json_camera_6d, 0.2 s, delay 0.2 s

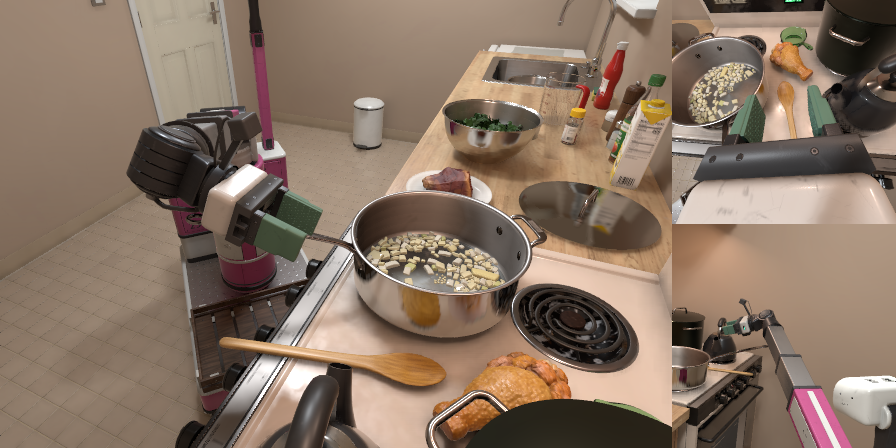R -42 8 482, 89 45 -4, -26 44 -86, 54. Camera 491, 0 -83 -56
{"arm": {"position": [-0.042, 0.008, 0.482], "rotation": [0.369, -0.776, -0.511, -0.257, 0.444, -0.859], "gripper": 0.054}}

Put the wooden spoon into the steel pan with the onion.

{"arm": {"position": [-0.125, 0.067, 0.500], "rotation": [0.572, -0.643, -0.510, -0.165, 0.518, -0.839], "gripper": 0.054}}
